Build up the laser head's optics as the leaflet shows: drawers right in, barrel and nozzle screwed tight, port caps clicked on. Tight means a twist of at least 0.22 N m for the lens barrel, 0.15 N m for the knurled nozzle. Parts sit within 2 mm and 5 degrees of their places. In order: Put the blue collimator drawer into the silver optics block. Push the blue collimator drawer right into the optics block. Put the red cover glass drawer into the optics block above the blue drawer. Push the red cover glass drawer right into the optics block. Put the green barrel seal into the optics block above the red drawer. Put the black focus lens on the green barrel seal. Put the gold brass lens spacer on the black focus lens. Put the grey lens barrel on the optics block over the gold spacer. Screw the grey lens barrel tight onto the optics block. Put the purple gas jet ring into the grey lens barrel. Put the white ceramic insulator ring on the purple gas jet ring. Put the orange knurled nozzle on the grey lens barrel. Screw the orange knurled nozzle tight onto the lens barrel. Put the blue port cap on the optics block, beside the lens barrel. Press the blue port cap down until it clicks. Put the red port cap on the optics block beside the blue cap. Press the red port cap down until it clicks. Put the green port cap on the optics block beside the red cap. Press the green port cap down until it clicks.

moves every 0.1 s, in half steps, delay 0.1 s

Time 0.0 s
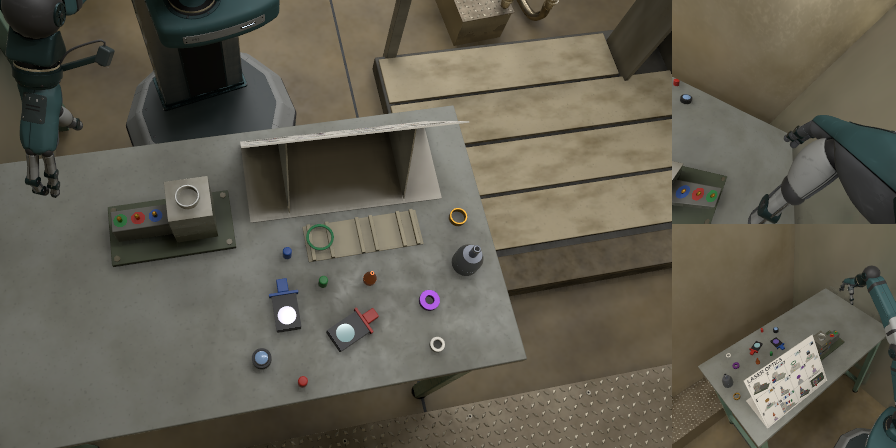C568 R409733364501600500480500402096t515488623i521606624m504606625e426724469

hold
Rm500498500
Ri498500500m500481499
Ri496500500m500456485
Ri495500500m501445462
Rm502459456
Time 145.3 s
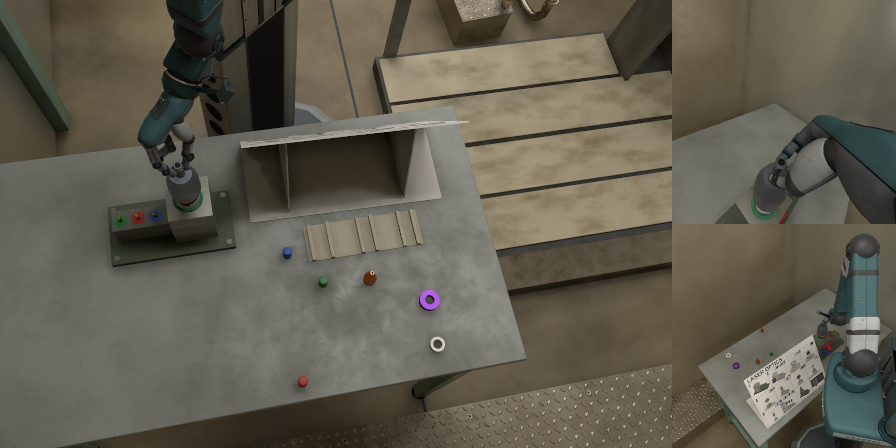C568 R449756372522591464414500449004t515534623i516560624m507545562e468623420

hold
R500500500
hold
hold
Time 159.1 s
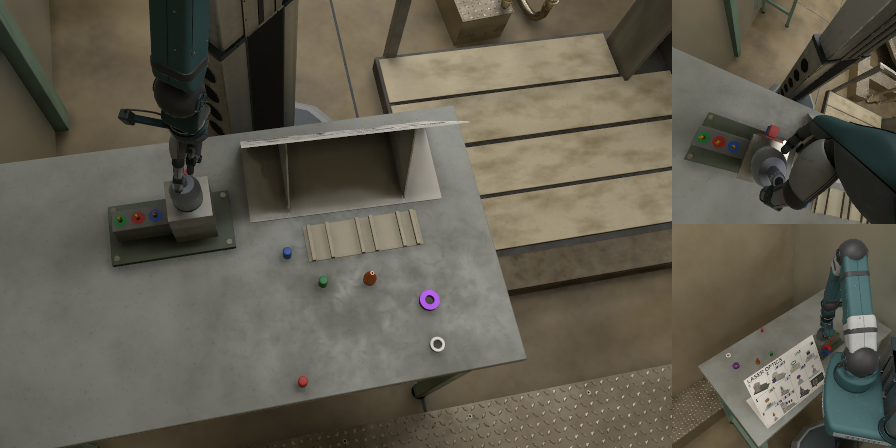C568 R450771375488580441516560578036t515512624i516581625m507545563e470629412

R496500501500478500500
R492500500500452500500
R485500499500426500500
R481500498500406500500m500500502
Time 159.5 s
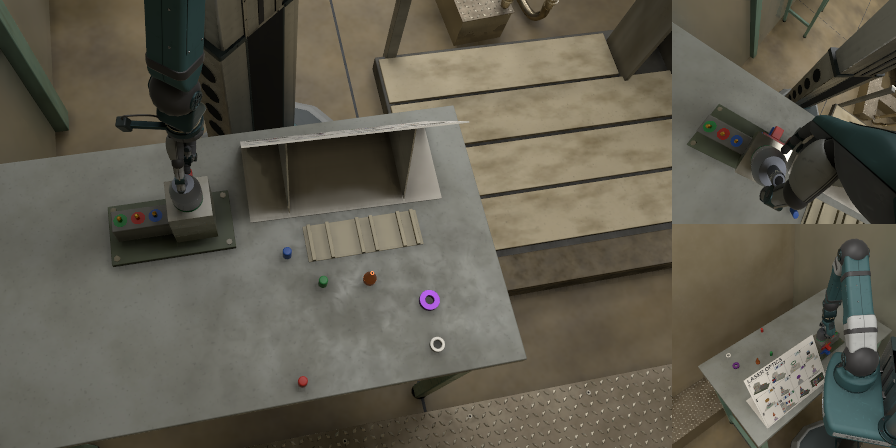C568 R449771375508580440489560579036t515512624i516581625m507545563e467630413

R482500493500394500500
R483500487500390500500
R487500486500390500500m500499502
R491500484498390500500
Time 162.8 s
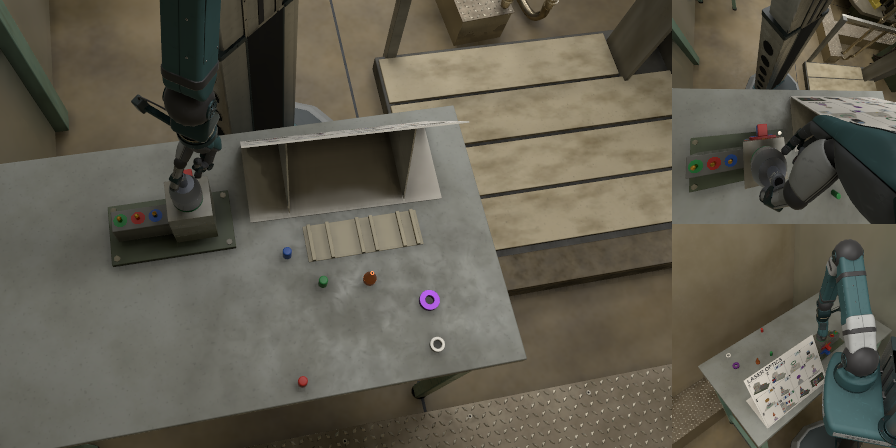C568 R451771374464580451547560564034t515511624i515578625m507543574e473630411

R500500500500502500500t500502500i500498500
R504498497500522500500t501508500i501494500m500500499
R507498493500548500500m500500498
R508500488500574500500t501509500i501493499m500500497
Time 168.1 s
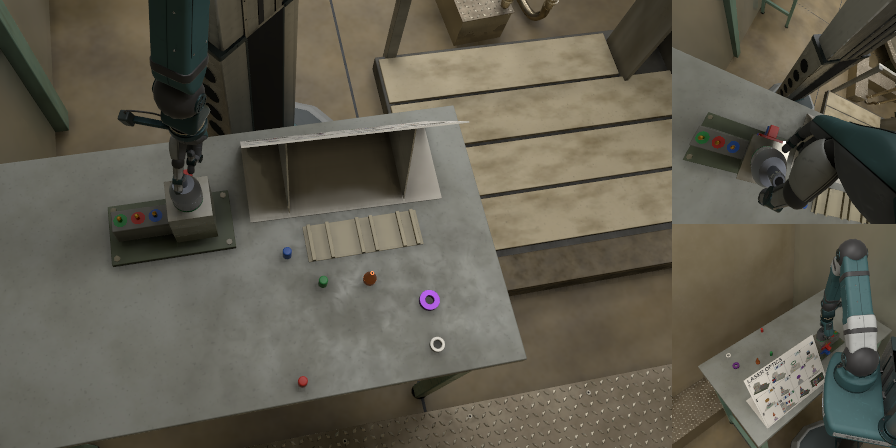C568 R450771375488580441516560578040t515510624i516585625m507545570e470630412

R500500500500498500500
R496500501500476500500m500499502
R490500502500450500500
R485500499500424500500
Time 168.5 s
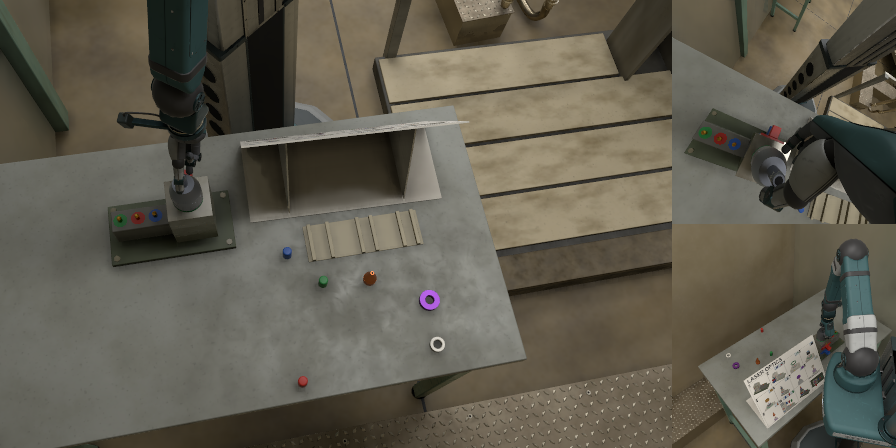C568 R449771375504580440495560580037t515511624i515583625m507543574e468630413

R483500495500404500500
R482500493500394500500
R484500489500390500500
R485500487500388500500
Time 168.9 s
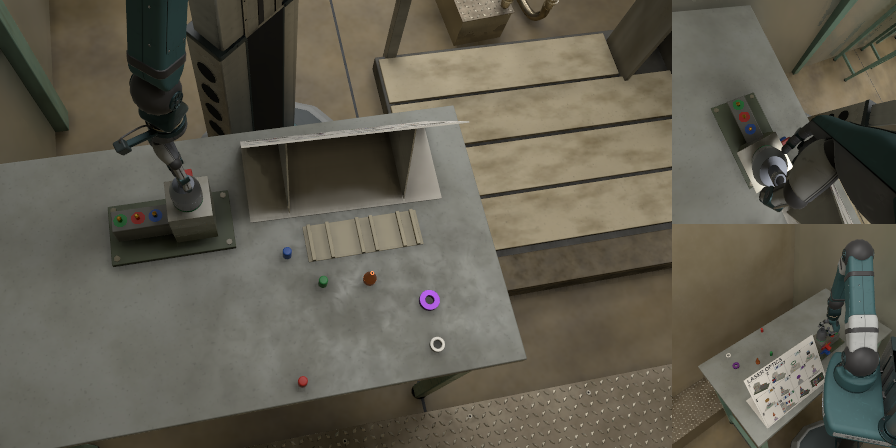C568 R447771374546580462439560552037t515511624i515583625m507543574e463631414

R489500484498390500500
R494500481498390500500
R498500480500388500500
R502500479500390500500
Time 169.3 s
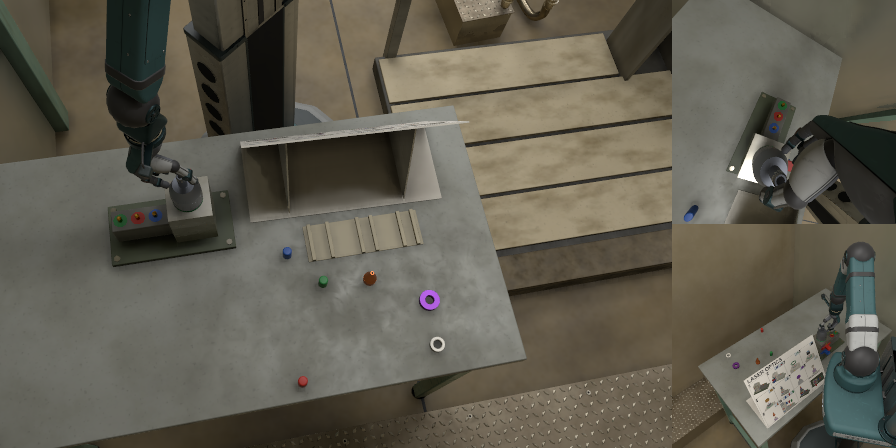C568 R446771372560580503420560497037t515511624i515583625m507543574e461635413

R506500480500392500500
R511500484500390500500
R513500485498390500500
R516500489500390500500
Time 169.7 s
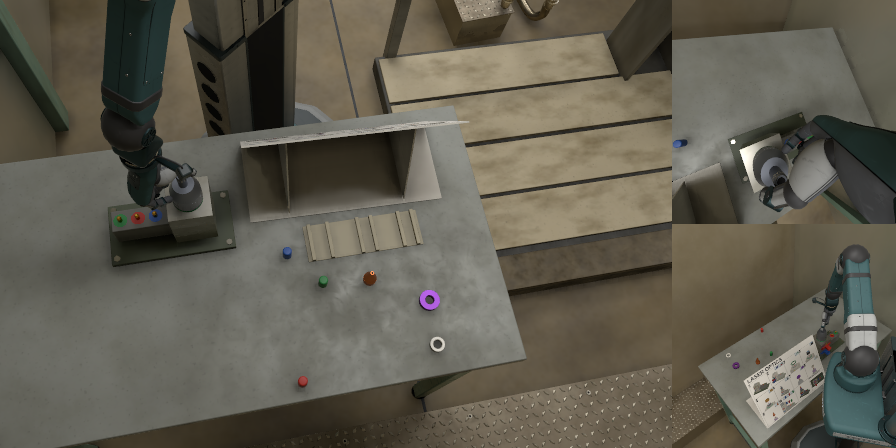C568 R448771370539580546449560439037t515511624i515583625m507543574e463638409

R517500493500390500500
R520500496500390500500
R520500500500390500500
R519500504500390500500
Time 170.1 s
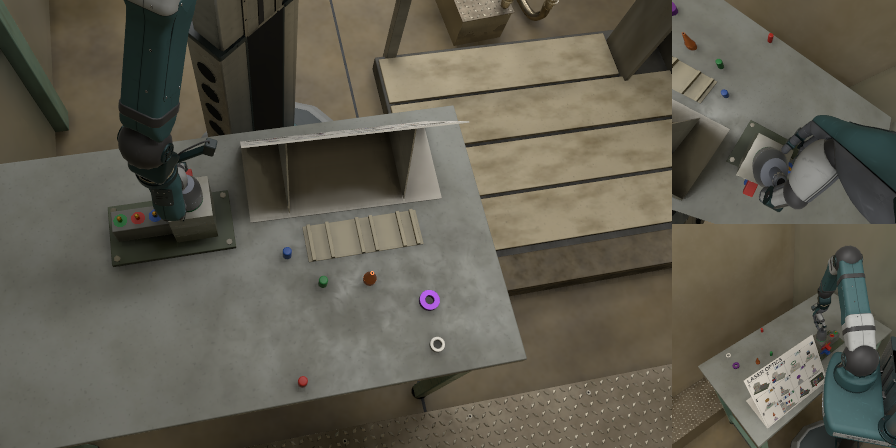C568 R450771369485580558520560423037t515511624i515582625m507543574e468639406

R518498509500390500500
R516498511500392500500
R513500514500392500500
R509500516500390500500
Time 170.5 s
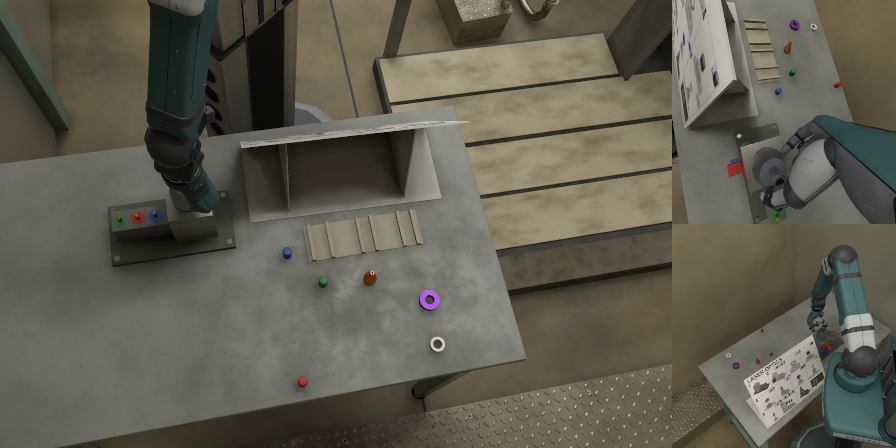C568 R452771370447580528571560463037t515511624i515582625m507543574e473636406

R506500519500390500500
R504500520500390500500
R500500520502390500500
R496500519502394500500
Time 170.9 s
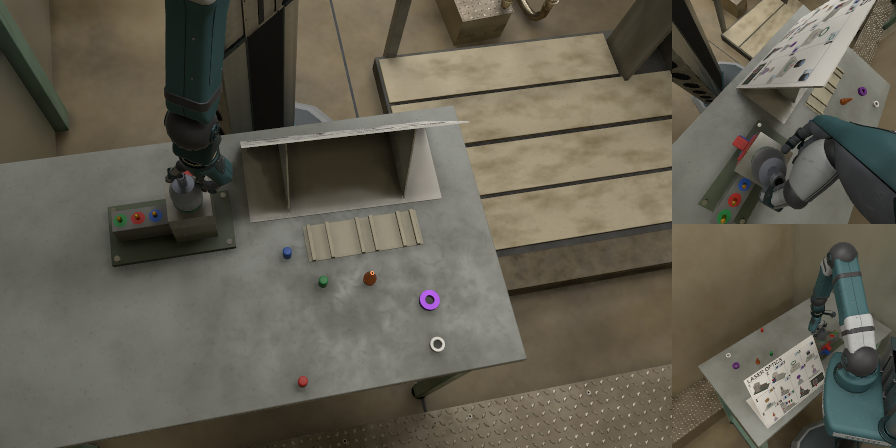C568 R452771373442580485577560520037t515511624i515582625m507543574e475632408

R491500516500400500500
R490500512500416500500
R494500509500438500500
R497500505500466500500
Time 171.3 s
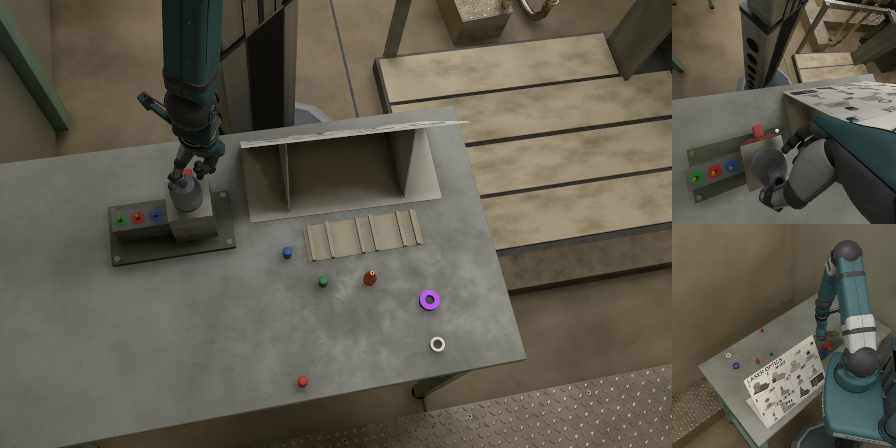C568 R451771374463580452549560563037t515511624i515582625m507543574e473630410

R498500500500488500500
hold
hold
Rt500504500i500495500
Rt500505500
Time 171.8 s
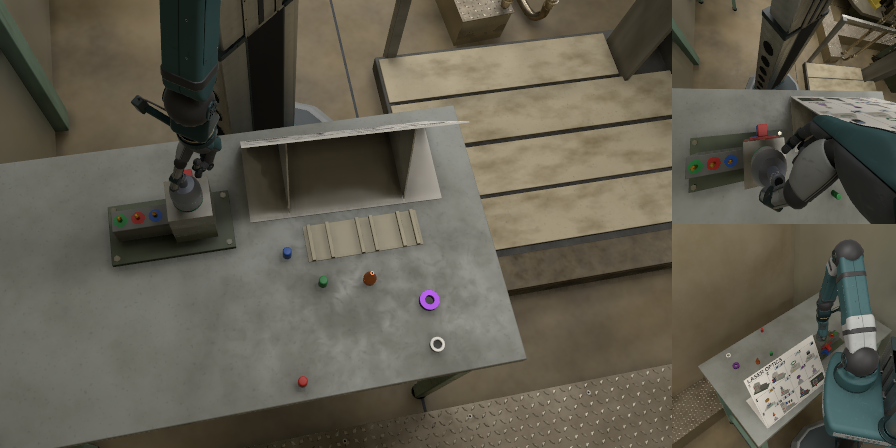C568 R451771374464580451547560564036t515512624i515581625m507543574e473630411

Ri500495500
Rt500499500i499500500
Rt500507499i500493499m500500499
Rt501516498i501484497m500500497
R502500500500504500500t502523496i503478495
R504500497500524500500m500500497
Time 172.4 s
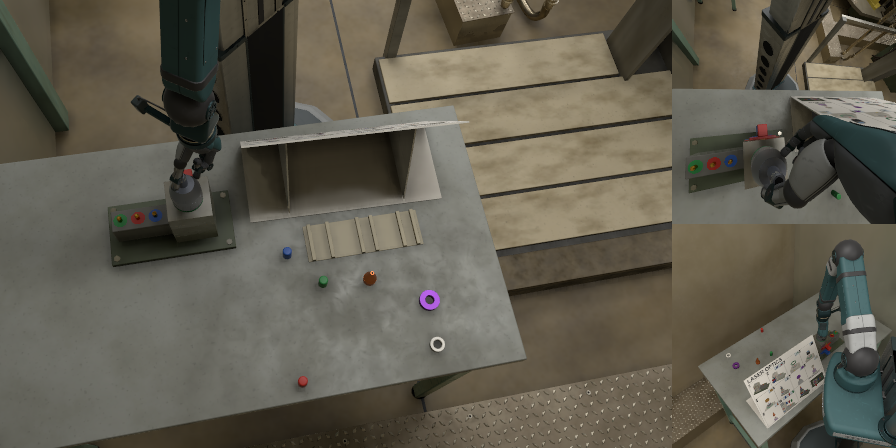C568 R451771374464580452548560564029t515515624i515576625m507543572e473630410

R507500494500550500500t501523496i502478495m500500497
R510500490498576500500t502522496i502477495m500500497
R509500486496596503500m500500497
R507500482496606503500m500500497
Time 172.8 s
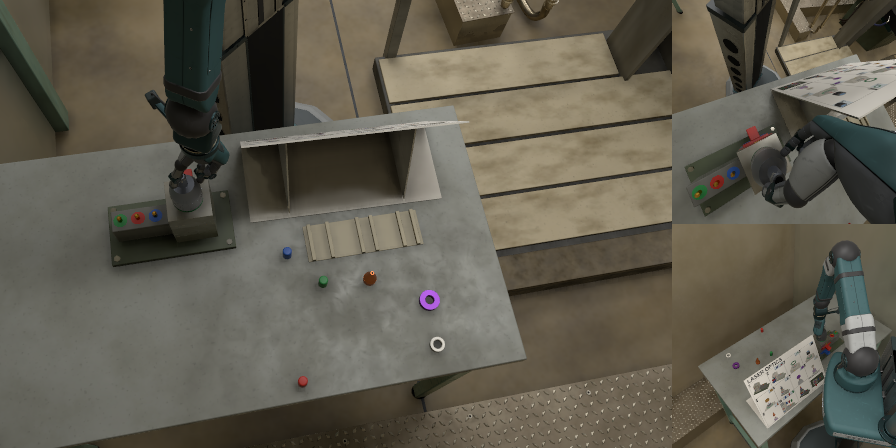C568 R452771372443580484577560523029t514516624i515577625m507543568e475632408

R504500481498610502500
R500502482498612502500m500500497
R496502482496610503500
R491502484496610503500
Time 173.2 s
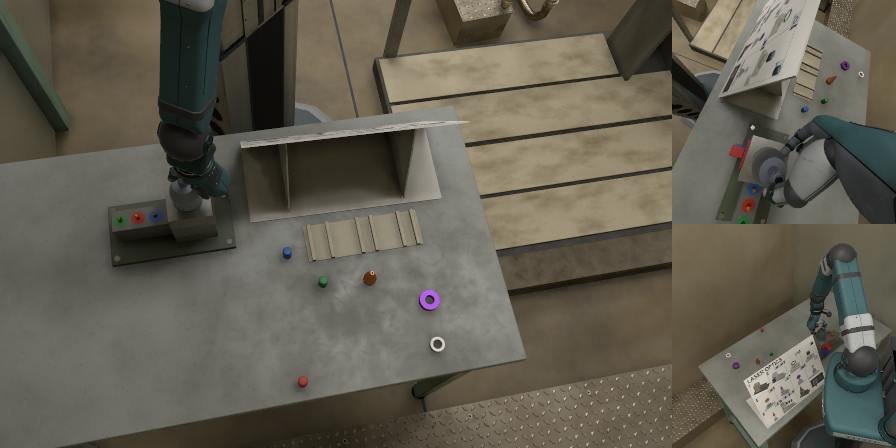C568 R452771370446580527572560466029t514516624i515577625m507543565e474636406

R487502486498610502500m500501498
R485502489498610500500
R484502493500612500500
R481502498500612500500
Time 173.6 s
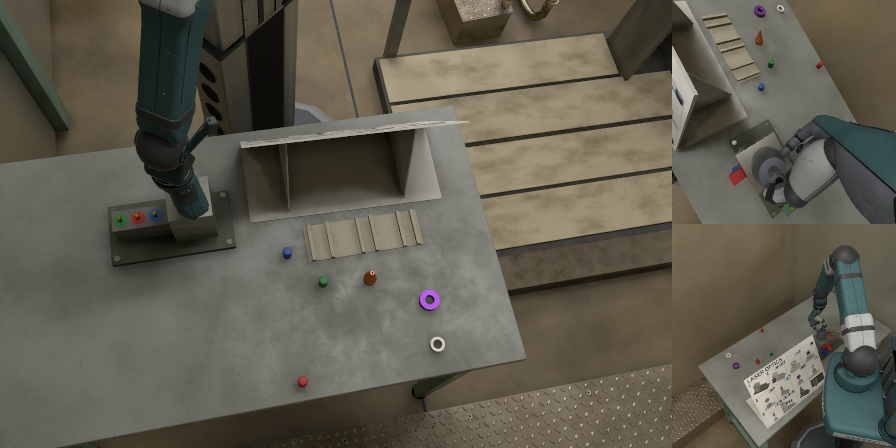C568 R450771369483580557522560423029t514516624i515577625m507544563e469639406

R482502502502610500500
R483502506502610500500
R484502509502610498500
R486502513502610498500
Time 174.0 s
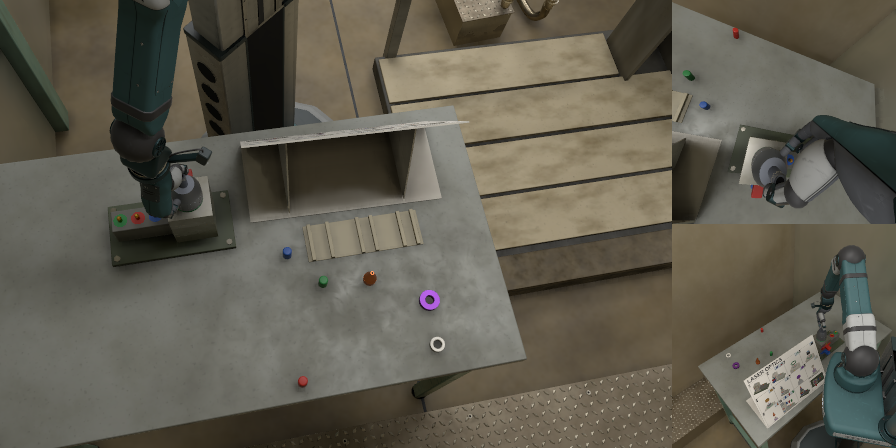C568 R448771369531581550457559431029t513517624i515577625m507544563e464638409

R487502515504612497500t505521496m500501500
R491502518504610497500
R496502519504610497500
R500502520504610497500
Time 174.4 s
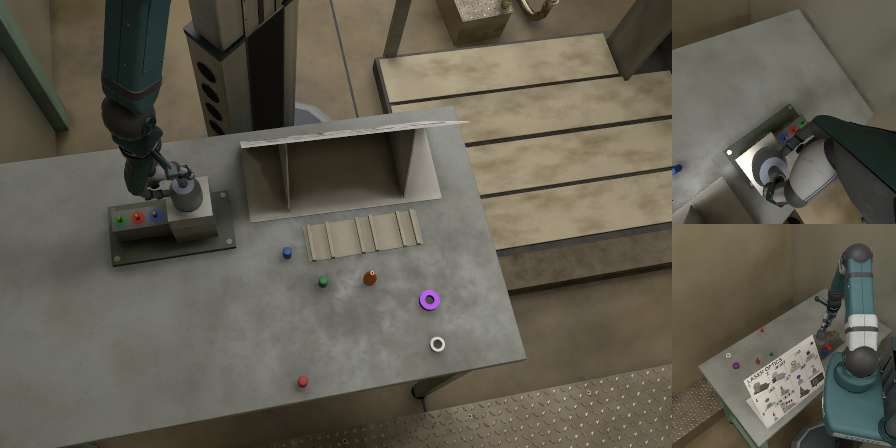C568 R446771372559581503420559493029t514517624i515577625m507545563e461635412

R504502522504612497500
R508502519504610497500
R511502516504610497500
R515502513504610497500
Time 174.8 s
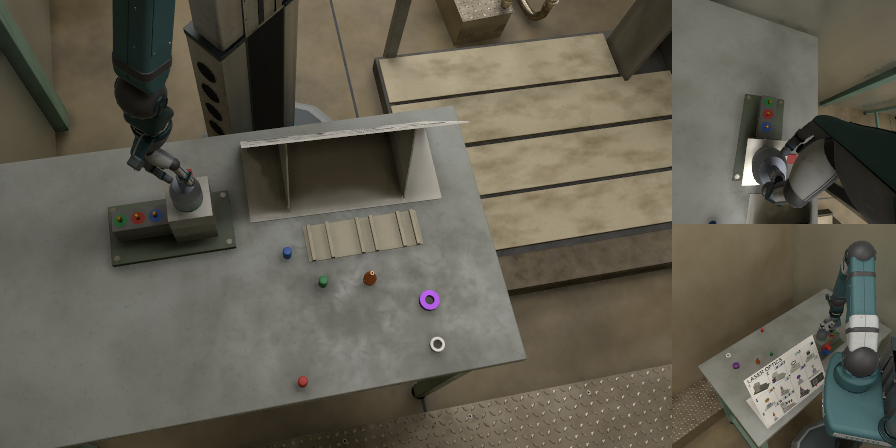C568 R447771374547580462437560549029t516517624i515577625m507545563e463632414

R516502511502610498500
R518502507500606500500
R519502502500600500500
R515502501500584500500
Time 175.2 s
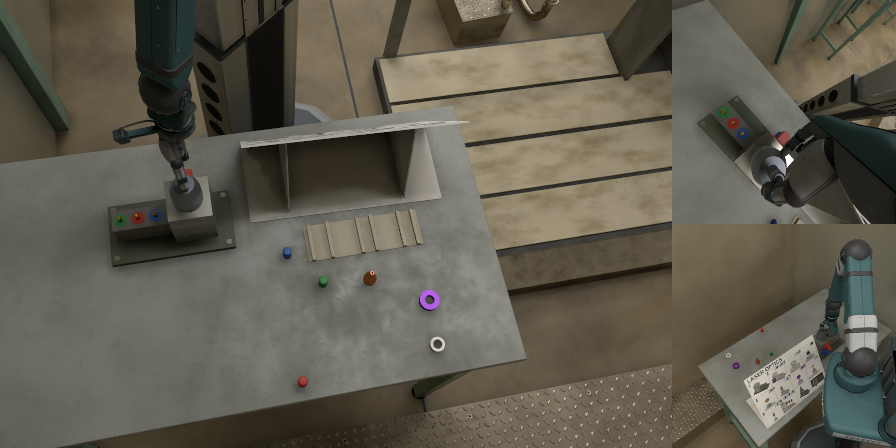C568 R450771375502581441499559581029t516517624i515577625m507545563e468630413

R510502500498562500500
R506502501496536503500
hold
hold
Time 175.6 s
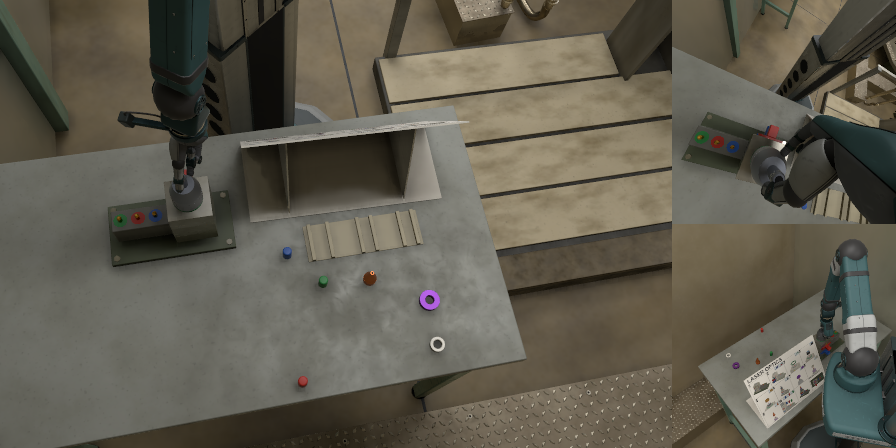C568 R450771375488581442517559579029t516517624i515576625m507545563e470630412

R500500500500500500500
hold
hold
hold
